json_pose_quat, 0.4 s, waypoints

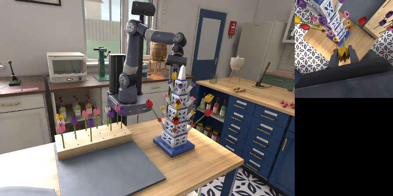R 485 85 342, 33 -33 -88, -55 -83 10, 29. Base. Camera 1230 -529 553, -81 49 -34, 50 86 5
{"arm": {"position": [0.485, 0.085, 0.342], "rotation": [0.116, 0.933, -0.268, 0.210], "gripper": 0.029}, "base": [0.000, 0.000, 0.000]}

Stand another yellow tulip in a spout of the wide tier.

{"arm": {"position": [0.506, 0.130, 0.342], "rotation": [0.126, 0.927, -0.261, 0.240], "gripper": 0.028}, "base": [-0.001, 0.000, 0.000]}
